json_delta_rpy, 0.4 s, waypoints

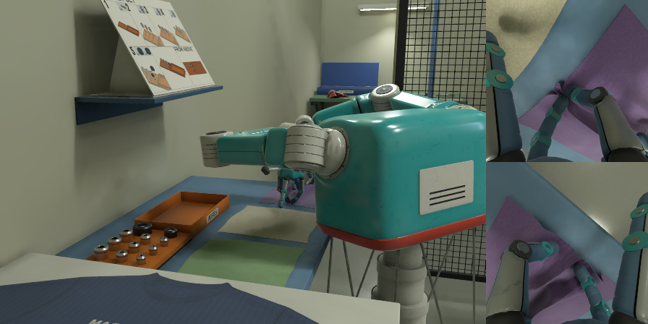R 556 -101 12, 1 1 -100, -83 -56 -1, 30, tips 0 -22 122, 92 0 112, 0 22 121, -96 0 109. L 414 56 15, -1 -1 -100, 83 56 -1, 1, tips 0 8 123, 91 0 113, 0 -7 121, -94 0 111. Base. Camera -841 983 488, 84 -50 -22, -51 -86 -1

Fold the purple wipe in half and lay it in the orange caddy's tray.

{"right": {"position": {"x": -0.2, "y": -0.4, "z": -3.7}, "rotation": {"roll": -0.4, "pitch": 0.7, "yaw": -0.3}, "grip": 0.00, "thumb": {"thumb_x": 0.0, "thumb_y": 18.8, "thumb_z": -8.4}, "index": {"index_x": -5.7, "index_y": 0.0, "index_z": 3.9}, "middle": {"middle_x": 0.0, "middle_y": -26.5, "middle_z": -12.3}, "ring": {"ring_x": 8.8, "ring_y": 0.0, "ring_z": 7.2}}, "left": {"position": {"x": 0.3, "y": -0.1, "z": -1.0}, "grip": 0.03, "thumb": {"thumb_x": 0.0, "thumb_y": -0.4, "thumb_z": -0.6}, "index": {"index_x": 3.2, "index_y": 0.0, "index_z": -3.2}, "middle": {"middle_x": 0.0, "middle_y": -2.3, "middle_z": 1.0}, "ring": {"ring_x": -1.6, "ring_y": 0.0, "ring_z": -1.5}}, "base": {"forward": 0.8, "left": 0.0, "turn_left": 0.0}}
